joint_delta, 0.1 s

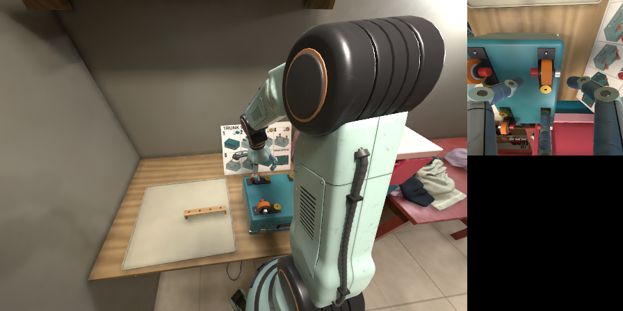R joints 24 8 119 -12 48 44, 322 -204 239, -12 -17 -98, 50 -86 9, 80, tips 0 -48 146, 42 24 146, -41 24 147. Torso joints 282. Base. Camera 38 160 757, 58 -44 -69, -60 -80 0

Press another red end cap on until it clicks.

R501514512499468504501t500500501i500500500m500500500 B500500500
